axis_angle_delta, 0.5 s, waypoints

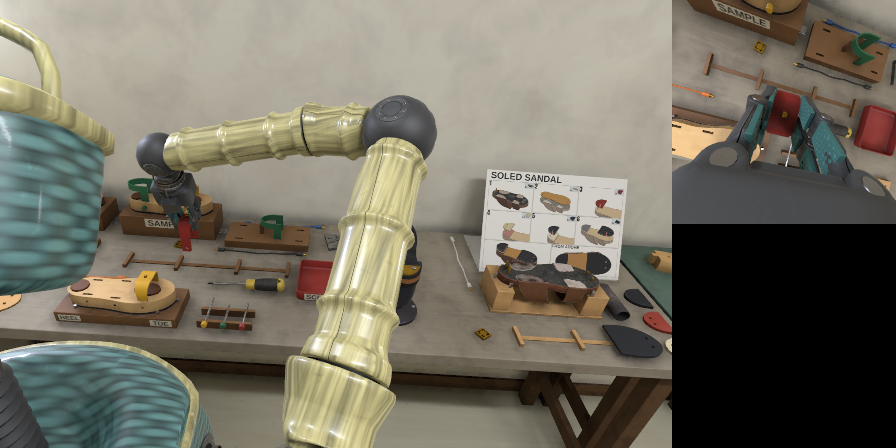R 769 55 206, 43 -3 -90, -7 -100 0, 30. Base. Camera -153 -215 787, 84 -9 -53, -6 -100 7

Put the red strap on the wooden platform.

position: -8.5 11.5 -0.4; rotation: 0.08 1.00 0.03 0.4; gripper: 0.0
base: 0.0 0.0 0.0
